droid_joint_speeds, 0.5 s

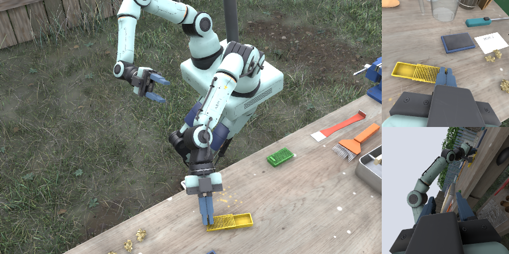R joints -11 41 15 100 83 65 -82, 324 196 128, -16 98 14, 45 20 -87, 52. L joints 27 31 -5 64 -59 34 68, 454 646 35, 32 67 -67, 91 -43 0, 5. Torso joints 254. Camera 838 1157 967, -40 -61 -68, -83 55 -1

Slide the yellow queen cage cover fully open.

[0.00, 0.00, 0.00, 0.00, 0.00, 0.00, 0.00, 0.45, 0.00, -0.02, 0.01, -0.02, 0.02, 0.03, -0.04, 0.84, 0.000]
